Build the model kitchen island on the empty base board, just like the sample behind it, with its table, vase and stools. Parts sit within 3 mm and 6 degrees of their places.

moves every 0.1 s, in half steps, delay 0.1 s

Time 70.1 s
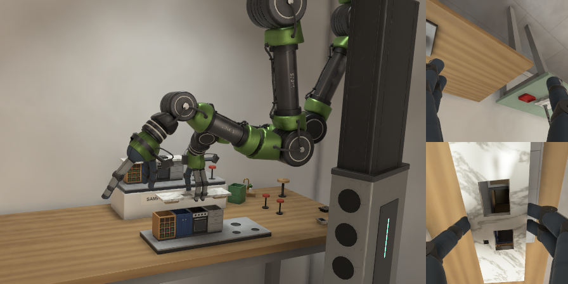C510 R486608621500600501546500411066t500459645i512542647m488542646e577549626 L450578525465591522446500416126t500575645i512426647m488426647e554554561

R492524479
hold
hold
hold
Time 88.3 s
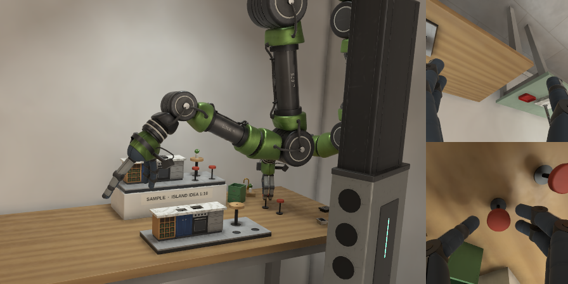C510 R558631711500600500508500400044t500469645i512531647m488530647e616555631 L450578525465591522446500416126t500575645i512426647m488426647e554554561

Rt500505500i500495500m500495500
Rt500504500i500495500m500495500
Rt500504500i500495500m500495500
Rt500504500i500495500m500495500
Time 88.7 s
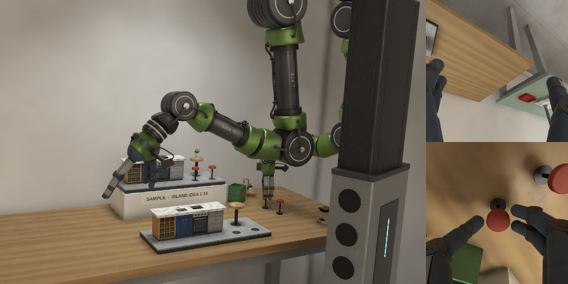C510 R558631711500600500508500400033t500475645i512525646m488525647e616555631 L450578525465591522446500416126t500575645i512426647m488426647e554554561

Rt500504500i500495500m500495500
R502496498t500504500i500495500m500495500
R501484492t500504500i500495500m500495500
R496472478t500501500i500499500m500499500
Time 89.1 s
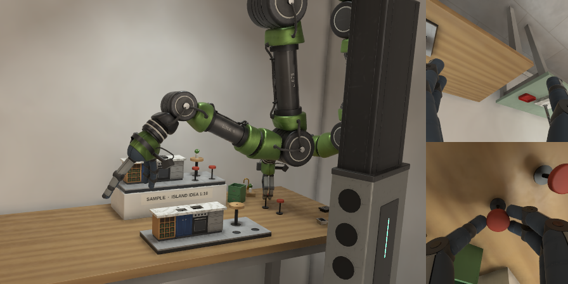C510 R558631710500600500508500400024t500479645i512520647m488520647e616555630 L450578525465591522446500416126t500575645i512426647m488426647e554554561

R490468445500502500500t500505498i500497498m500496498
R481470412500504500500t500509496i500494497m500493497
R474478377500506500500t500511496i500492497m500492497
R470484358500506500500
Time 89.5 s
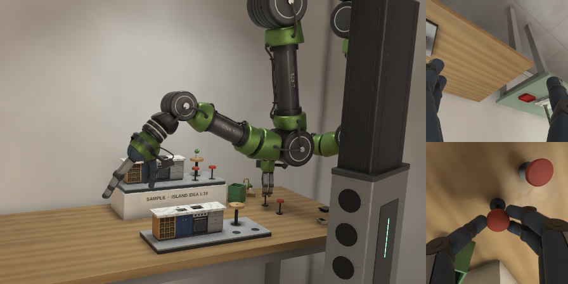C510 R557627703500600501507500400022t500480645i512519646m488519647e620555628 L450578525465591522446500416126t500575645i512426647m488426647e554554560

R469488346498508500500m500491497
R468490342498508500500
R466492340498508500500
R466492340498508502500
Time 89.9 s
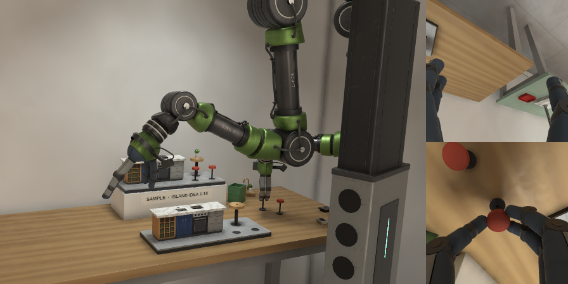C510 R551624678501600501503501400021t500481645i512519646m488519646e630554628 L450578525465591522446500416126t500575645i512426647m488426647e554554560

R468492344498506502500
R469492354498506500500
R471492370498506500500
R475494391
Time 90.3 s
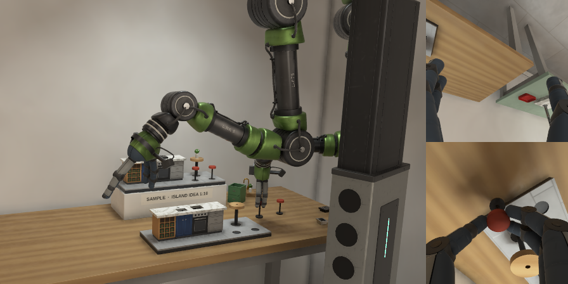C510 R545623652500600502499502400021t500481645i512519646m488519646e630554635 L450578525465591522446500416126t500575645i512426647m488426647e554554561

R482496416496504500500
R488496440
R493498465498502500500
R498498484
